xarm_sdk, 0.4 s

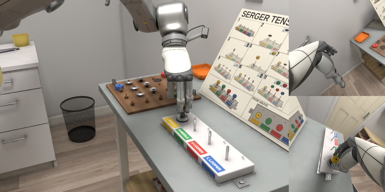R 625 -262 890, 0 0 -100, -26 -97 0, 23, tips 15 31 134, 26 70 136, 6 70 136, -12 46 60. L 583 339 1087, 0 0 -100, -100 0 0, 104, tips 9 10 133, 25 -112 135, 6 -113 135, -11 -113 131. Base. Camera 381 -900 1222, 20 89 -41, 97 -24 -4
right.set_servo_cartesian([624.9, -262.0, 889.7, -180.0, -0.2, -14.9])
right.set_gripper_position(189)
right.move_thumb(15.3, 30.8, 133.9)
right.move_index(26.0, 70.4, 135.7)
right.move_middle(6.4, 69.7, 135.9)
right.move_ring(-11.6, 46.3, 60.0)
left.set_servo_cartesian([583.4, 338.9, 1087.2, 179.8, -0.1, -89.9])
left.set_gripper_position(850)
left.move_thumb(8.8, 10.0, 133.1)
left.move_index(24.9, -112.4, 134.9)
left.move_middle(6.5, -112.6, 135.3)
left.move_ring(-11.3, -113.3, 131.3)
base.move(0.0, 0.0, 0.0)

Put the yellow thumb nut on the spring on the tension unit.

right.set_servo_cartesian([624.7, -261.5, 889.3, -179.7, -0.1, 24.7])
right.set_gripper_position(243)
right.move_thumb(15.2, 27.3, 134.0)
right.move_index(26.0, 74.1, 135.7)
right.move_middle(6.4, 73.3, 135.8)
right.move_ring(-11.1, 46.1, 60.2)
left.set_servo_cartesian([583.6, 339.2, 1086.9, 179.9, -0.1, -90.0])
base.move(0.1, -0.1, 0.0)
